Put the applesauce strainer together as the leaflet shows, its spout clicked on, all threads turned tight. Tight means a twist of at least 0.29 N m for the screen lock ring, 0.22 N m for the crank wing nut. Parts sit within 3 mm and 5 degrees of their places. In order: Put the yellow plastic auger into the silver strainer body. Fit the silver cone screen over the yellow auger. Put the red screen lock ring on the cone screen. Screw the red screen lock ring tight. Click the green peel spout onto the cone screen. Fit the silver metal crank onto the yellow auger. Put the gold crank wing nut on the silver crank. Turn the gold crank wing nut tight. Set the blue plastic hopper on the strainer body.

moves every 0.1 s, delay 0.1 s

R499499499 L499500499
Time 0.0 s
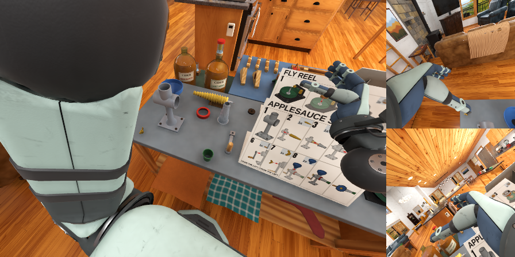C553 R568542323448491585586489551081t513490603i518589604m503590605r489590602e614536217 L444520366495587549599500510080t513510603i518411604m503411605r489410602e484501276 E529554

R499496499 L499497499
R499489499e500491501 L499490499e500491502
R498481499e500482502 L498482499e500482501
R498476499e500477501 L498476499e500478502
R498475499e498476500 L498475499e501480503
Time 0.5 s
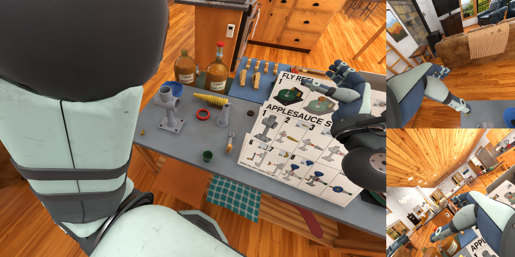C553 R568541323448491585586489551081t513490603i518589604m503590605r489590602e614537216 L444520366495587549599500510080t513510603i518411604m503411605r489410602e484503276 E529554

R499476499e499477500 L499477499e501480503
R499482499e501482502 L499484499e500479500
R499491499e503491503 L499491500e500485500
hold
L499500499
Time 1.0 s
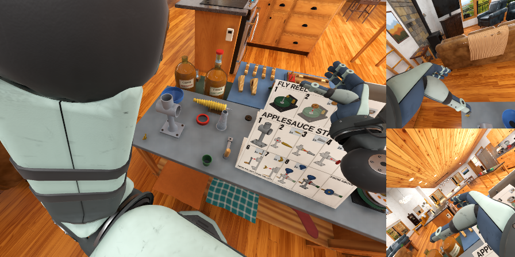C553 R568543323448491585586489551081t513490603i518589604m503590605r489590602e614536217 L444521366495587549599500510080t513510603i518411604m503411605r489410602e484502276 E529554

hold
hold
hold
hold
Le493499505
Le489497507
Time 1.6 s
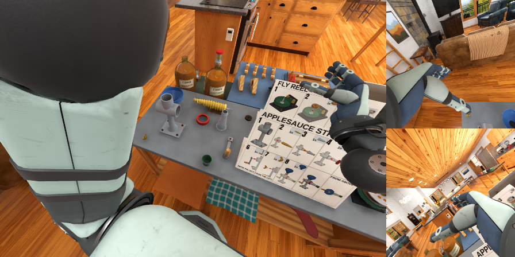C553 R568542323448491585586489551081t513490603i518589604m503590605r489590602e614536217 L444520366495587549599501510080t513510603i518411604m503411605r489410602e484501276 E529554

Le490497507
Le492498507
hold
hold
hold
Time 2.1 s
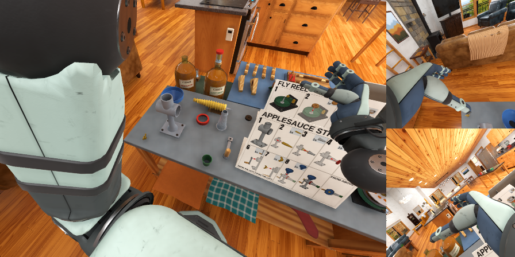C553 R568542323448491585586489551081t513490603i518589604m503590605r489590602e614536217 L444520366495587549599500510080t513510603i518411604m503411605r489410602e479500278 E529554

B500501501
B502506507
R498499500 B505515518
B508526532
B511536545
B513546556
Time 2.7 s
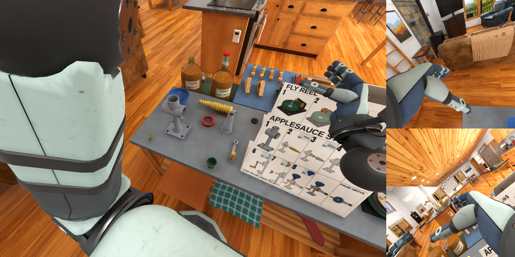C553 R568542324448490585586489551081t513490603i518589604m503590605r489590602e612536219 L443520366494587550599501510080t513510603i518411604m503411605r489410602e477500281 E529554

B514553564
B515558570
B516561574
B516562575
B516561573
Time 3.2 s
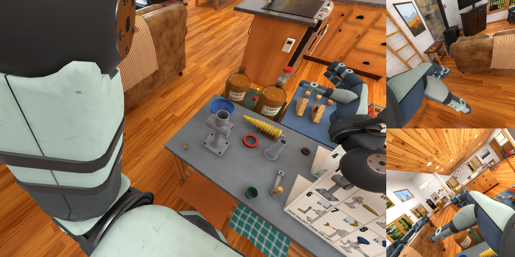C553 R568542323448491585585489551081t513490603i518589604m503590605r489590602e614536217 L443520366495587549599500510080t513510603i518411604m503411605r489410602e478500278 E529554

B515558570
B514553565
B513546556
B511537545
B508527533
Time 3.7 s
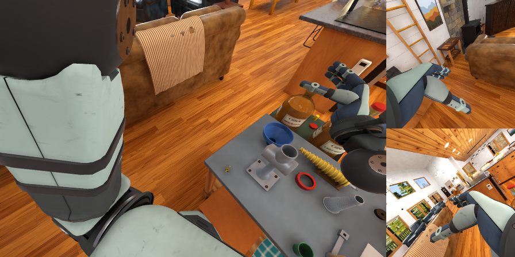C554 R568542323448491585586489551081t513490603i518589604m503590605r489590602e613536219 L444521365495587549599500510080t513510603i518411604m503411605r489410602e477500278 E529554

B505515519
hold
hold
hold
hold
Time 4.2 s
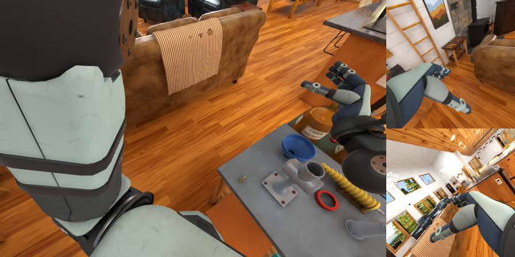C553 R569542323449491585586489550081t513490603i518589604m503590605r489590602e615536216 L444520365495587549600500510080t513510603i518411604m503411605r489410602e480500277 E529554

hold
hold
hold
hold
hold
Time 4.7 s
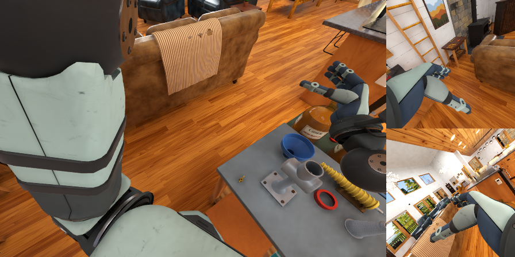C553 R568542323448491585586489551081t513490603i518589604m503590605r489590602e615536217 L444521366495587549599500510080t513510603i518411604m503411605r489410602e479500278 E529554

hold
E496499
E476497
E445493
E416489
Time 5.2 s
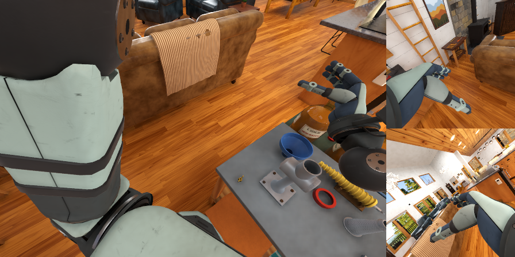C553 R566542325446491584584489553081t513490603i518589604m503590605r489590602e615536220 L440520364493587549599500513080t513510603i518411604m503411605r489410602e478500278 E527554

E403487
E412488
E441492
hold
hold
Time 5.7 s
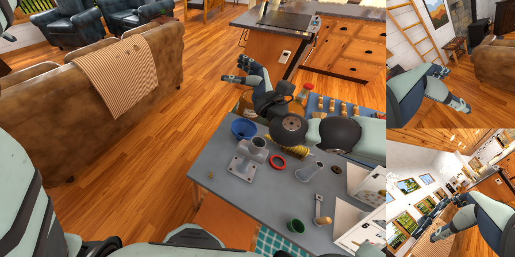C550 R522543344416491554554489583081t513490603i518589604m503590605r489590602e610537269 L392521327473587542585500553080t513510603i518411604m503411605r489410602e462501264 E502550

hold
hold
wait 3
Rr500499500
Ri501500500r500485501
Ri502500500m501500500r500459492
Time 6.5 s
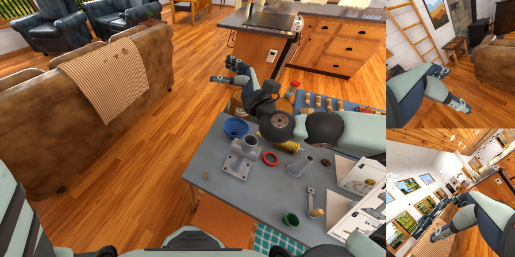C550 R518543344414491550551489585081t513490603i518589604m503590605r489589602e609537273 L388521322472587541583500556080t513510603i518411604m503411605r489410602e461501262 E500550

Rm502500500r502448467
Rr502464458
Rr502486468
Rr501498486
Rr500499494
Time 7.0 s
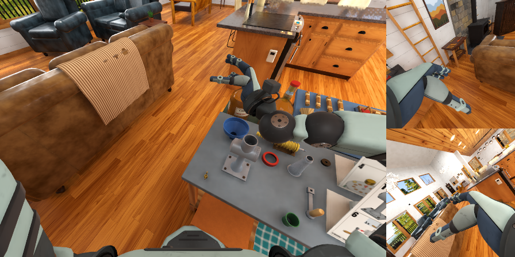C550 R518543344414491550551489585081t513490603i520589604m505590605r491533561e609537273 L388521322472587541583500556080t513510603i518411604m503411605r489410602e461501262 E500550

R500499500t500501500i500496501m500499500r500501495
R503500506499500501500t500504501i500493501m500495500r500501497
R508502514497500502500t500508501i500490501m500492500
R518509523493501503500t500508501i500495500m500490500
R529517530489502505500t500506500i500496500m500495500
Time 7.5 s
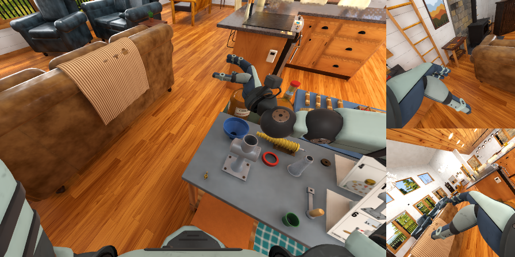C550 R520544349414491550551493586073t513495604i520580606m505583605r492534556e610538273 L388521322472587541583500556080t513510603i518411604m503411605r489410602e461501262 E500550

R536526529485503508500t500505500i500497500m500495500
R539533523481504510500t500501500i501500500m500499500
R540538516479506511500t500509501i500496500m500495500r500500499
R540540512477508512500t500502500i500499500m500499500r500499500
R539543509475510513500t500504500i500499500m500498500r500499500
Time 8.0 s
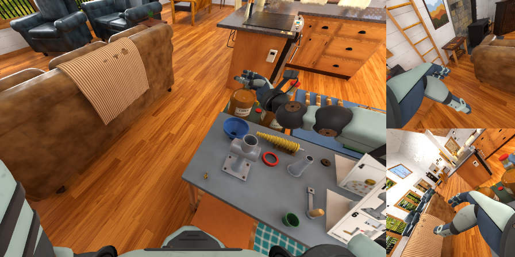C550 R540561363420495560556529578059t513504605i520576606m505576605r492534555e615544269 L388521322472587541583500556080t513510603i518411604m503411605r489410602e461501262 E500550

R539544507474513514500t500498500
R538545505474515515500
R538546504473518515500r500501500
R539548502473521516500
R538547501473523517500
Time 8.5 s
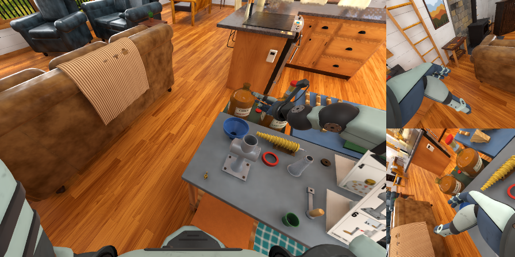C550 R562586367439509578557574536060t513503605i520576606m505575605r492534555e616546267 L388521322472587541583500556080t513510603i518411604m503411605r489410602e461501262 E500550

R536546500474525516500
R533544499476526515500
R531542498478527514500
R530540497479528513500
R529540497479530512500
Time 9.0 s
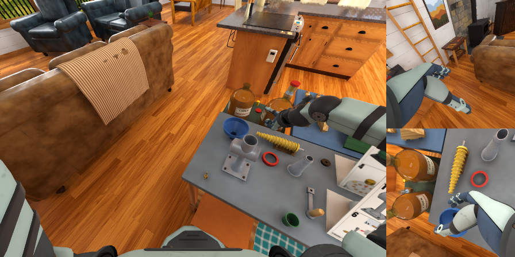C550 R583612368474535590534591474060t513503605i520576606m505575605r492534555e612546275 L388521322472587541583500556080t513510603i518411604m503411605r489410602e461501262 E500550

R528541496480531512500
R527541495481532511500
R526541494481534510500
R522538492483532508500
R518534490485529506500
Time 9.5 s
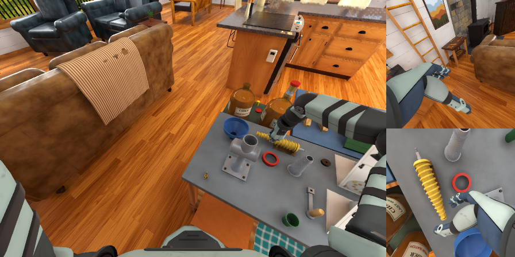C550 R599636365514566574487575435060t513503605i520576606m505575605r492534555e602551290 L388521322472587541583500556080t513510603i518411604m503411605r489410602e461501262 E500550

R512525490489522503500
R505515491493513501500
R501506494497506500500
R500501497
hold
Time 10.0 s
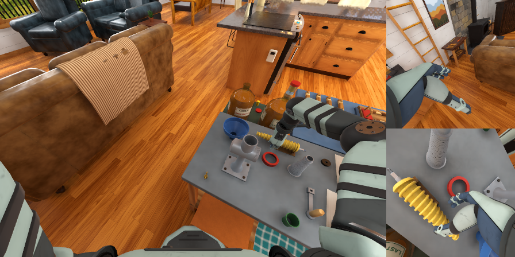C550 R605646361530577557464564432060t513503605i520576606m505575605r492534555e595560297 L388521322472587541583500556080t513510603i518411604m503411605r489410602e461501261 E500550

R499499499500500500500
hold
Rt500499500m500499500
R501501500t500498500
R503503502499499501500t500505500i500497500m500497500r500500499
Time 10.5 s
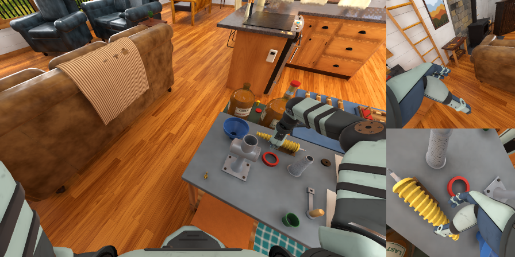C550 R605646361530577556464564432060t513502605i520576606m505575605r492534555e595560298 L388521322472587541583500556080t513510603i518411604m503411605r489410602e461501262 E500550

R504508505t500499500i500500499m501500500r500499500
R505513508499500500500t500501500i500499500m500501500
R505514509499500500500i500501500m500501500
R504512509
R503509506r500501500
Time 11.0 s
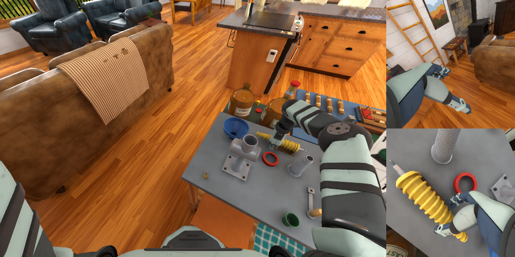C550 R608653365529578555464562430059t513503605i520575605m505575605r492533555e589566302 L388521322472587541583500556080t513510603i518411604m503411605r489410602e461501261 E500550

R501505503
R500501500
hold
hold
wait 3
R499499497
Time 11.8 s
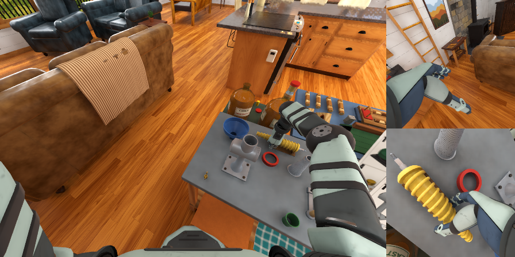C550 R609655367529578555464562430058t513504605i520575605m505575605r492534555e585571304 L388521322472587541583500556080t513510603i518411604m503411605r489410602e461501261 E500550

R499498496
hold
hold
hold
Ri500497500m500497500
Rt500502499i500495500m500495500
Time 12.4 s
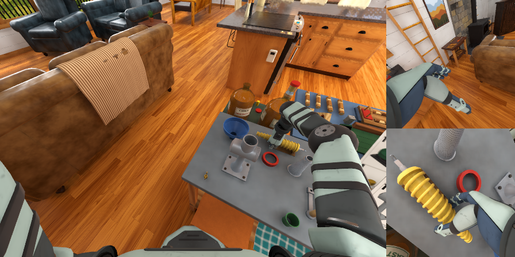C550 R609655366529578555464562430058t513504605i520575605m505574605r492534555e586570304 L388521322472587541583500556080t513510603i518411604m503411605r489410602e461501261 E500550

Ri500495500m500495500
Rt500503500i500495500m500495500
Rt500505500i500495500m500495500
Rt500505500i500495500m500495500
Rt500504500i500501500m500495500
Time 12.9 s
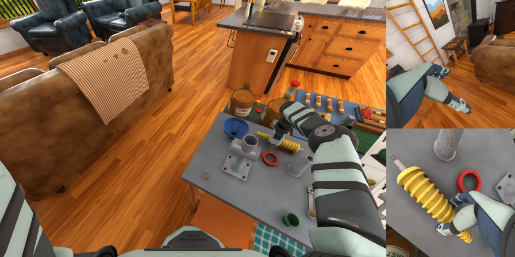C550 R609655366529578555464562430046t513508605i520568605m505567605r492534555e586570304 L388521322472587541583500556080t513510603i518411604m503411605r489410602e461501261 E500550

Rt500505500i500501500m500495500
Rm500499500
Rt500510499i499494499m500494498r500500499
Rt502524495i499487498m500487496r500500497
Rt503535489i499481496m499481493
Rr500500498
R499499498t503536488i498480496m499480493r500500498
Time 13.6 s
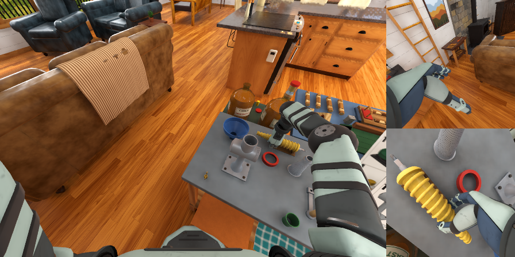C550 R609655366529578555464562430039t513513604i520566605m505564605r492534553e586570304 L388521322472587541583500556080t513510603i518411604m503411605r489410602e461501261 E500550

Rr500500498
Rr500500498
hold
Rt504537487i499481496r500500498
hold
hold
Rr500501498
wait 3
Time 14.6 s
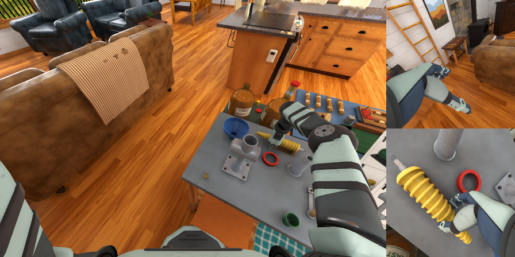C550 R609655366529578555464562430038t512513605i520565605m505563605r492535547e586570304 L388521322472587541583500556080t513510603i518411604m503411605r489410602e461501262 E500550

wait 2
R499496498
R499491498
R499485499
R499480499
R499481498
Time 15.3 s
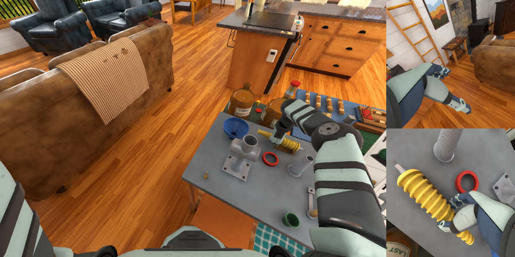C550 R608651366529578555464562430038t514513605i520566606m505563605r492535547e586568303 L388521322472587541583501556080t513510603i518411604m503411605r489410602e461501261 E500550

R499488497
hold
hold
R498489500
R497477502499500499500
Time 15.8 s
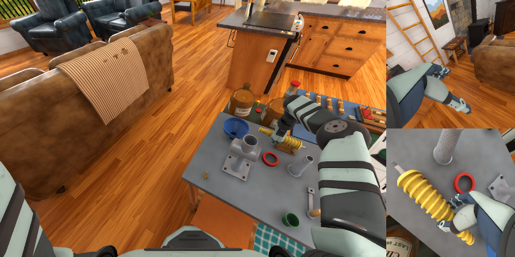C550 R609647366529578555464562430038t514514605i520566606m505563605r492535547e587565303 L388521322472587541583500556080t513510603i518411604m503411605r489410602e461501261 E500550

R497460504497500498500
R496447504496499498500
R495439503496499498500
R495438499496499498500t501536487i498480495r500501500
R496440493497499498500
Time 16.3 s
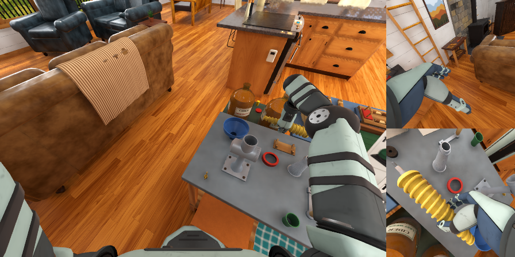C550 R608623369530581550466558426038t514514605i520566606m505563605r492535547e577557306 L388521322472587541583500556080t513510603i518411604m503411605r489410602e461501261 E500550

R497443486497499499500
R497448476498499499500e499456485
R496453468498500499500e508446472
R495461461499501499500e515446463
R493468458500501499500e518454458
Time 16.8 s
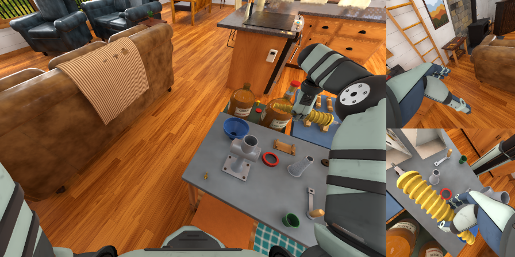C550 R606595358531583547468556424038t512514604i519565605m505563605r492536547e575535299 L388521322472587541583500556080t513510603i518411604m503411605r489410602e461501261 E500550

R491475458502501500500e521463456
R490480458503501501500e524473454
R489481457504501502500e527481452
R487482458505501502500e527487453
R488485466504501502500e520493462
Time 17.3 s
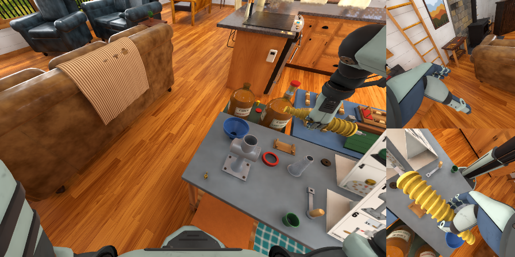C550 R602583336530580552466560428038t512514605i519565605m505563605r492536547e588515273 L388521322472587541583500556080t513510603i518411604m503411605r489410602e461501262 E500550

R491489476503500501500
R494493488
R497497496500500500500
hold
hold
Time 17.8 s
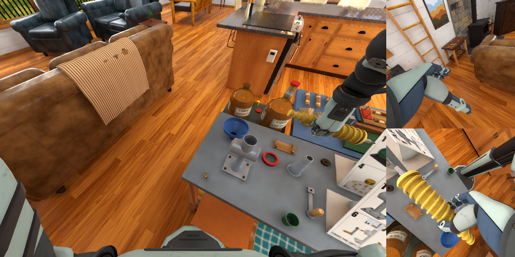C550 R599580329529578555465562430038t512514604i519565605m505563605r492536547e595514261 L388521322472587541583500556080t513510603i518411604m503411605r489410602e461501262 E500550

R499498498 B500500499
R499498498500500500500 B497499492
B491498479
B484496463
B477494450
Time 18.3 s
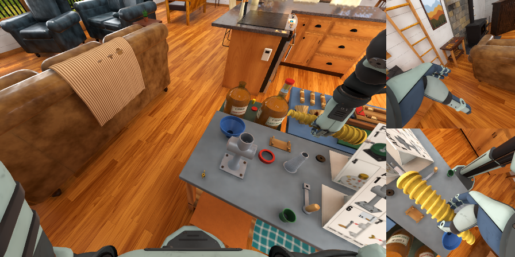C550 R599580328529578555464562430038t512514604i519565605m505563605r492536547e595513262 L388522322472587540583500556080t513510603i518411604m503411605r489410602e461501261 E500550

B473493439
B470493432
R499498498 B469493428
B469493429
B471494433
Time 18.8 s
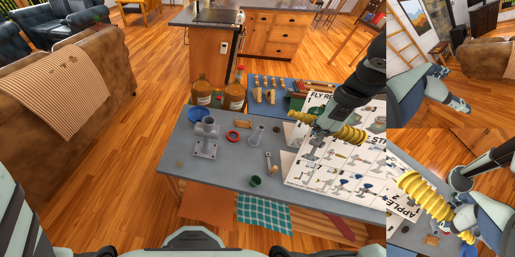C550 R599580328528578555464562430038t512514605i519565605m505563605r492536547e593514265 L388521322472587541583501556080t513510603i518411604m503411605r489410602e458501262 E500550

B474495440
B478495450
B484496463
B491497479
hold
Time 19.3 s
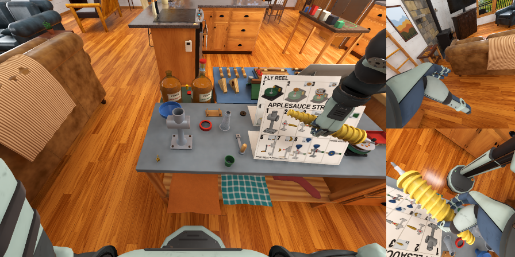C549 R598580329528578555464562431038t512514605i519565605m505563605r492536547e594514264 L388521322472587541582501557080t513510603i518411604m503411605r489410602e459501264 E500550

hold
hold
hold
hold
hold
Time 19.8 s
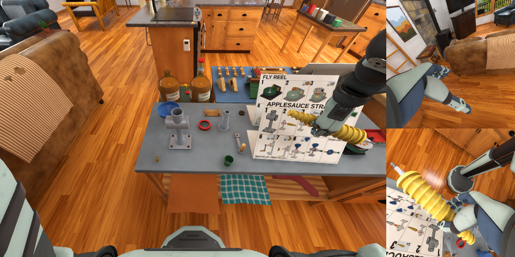C550 R599580328529578555464562430038t512514605i519565605m505563605r492536547e595514260 L388522322472587540583500556080t513510603i518411604m503411605r489410602e461501261 E500550

hold
hold
hold
hold
R499490502500499499500
